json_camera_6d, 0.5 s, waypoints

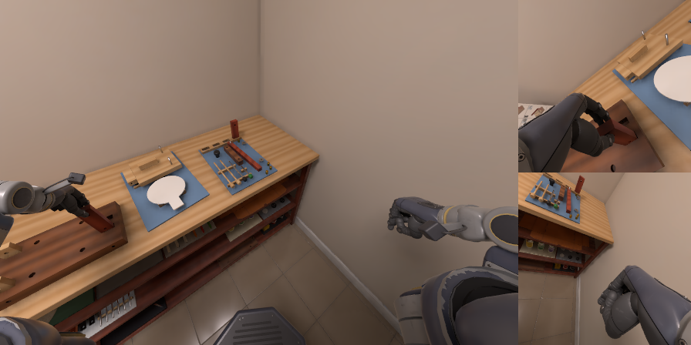R 365 148 472, 0 70 71, -9 -71 70, 0, tips 21 44 80, 17 48 124, 6 44 75, -10 40 66, -22 38 59. L -558 120 550, 0 70 72, 60 57 -56, 15, tips 15 -31 124, 23 -61 125, 6 -61 125, -10 -43 56, -22 -41 51. Base. Camera 638, 0 -70 -72
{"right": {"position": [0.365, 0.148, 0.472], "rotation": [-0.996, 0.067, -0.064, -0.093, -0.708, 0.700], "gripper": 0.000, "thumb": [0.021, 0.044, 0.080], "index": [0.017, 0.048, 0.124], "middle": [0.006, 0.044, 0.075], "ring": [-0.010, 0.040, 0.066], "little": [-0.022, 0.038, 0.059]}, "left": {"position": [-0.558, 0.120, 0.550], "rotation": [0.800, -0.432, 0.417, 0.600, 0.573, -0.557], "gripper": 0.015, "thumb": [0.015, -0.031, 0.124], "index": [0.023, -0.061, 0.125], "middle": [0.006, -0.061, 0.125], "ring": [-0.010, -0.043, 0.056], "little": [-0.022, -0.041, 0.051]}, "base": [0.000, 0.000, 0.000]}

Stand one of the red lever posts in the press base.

{"right": {"position": [0.365, 0.149, 0.472], "rotation": [-0.996, 0.067, -0.064, -0.093, -0.708, 0.700], "gripper": 0.000, "thumb": [0.021, 0.044, 0.080], "index": [0.017, 0.047, 0.125], "middle": [0.006, 0.044, 0.074], "ring": [-0.010, 0.040, 0.067], "little": [-0.022, 0.038, 0.059]}, "left": {"position": [-0.558, 0.140, 0.571], "rotation": [0.800, -0.432, 0.417, 0.600, 0.573, -0.557], "gripper": 0.000, "thumb": [0.017, -0.049, 0.118], "index": [0.022, -0.052, 0.123], "middle": [0.005, -0.051, 0.122], "ring": [-0.010, -0.042, 0.056], "little": [-0.021, -0.041, 0.052]}, "base": [0.000, 0.000, 0.000]}
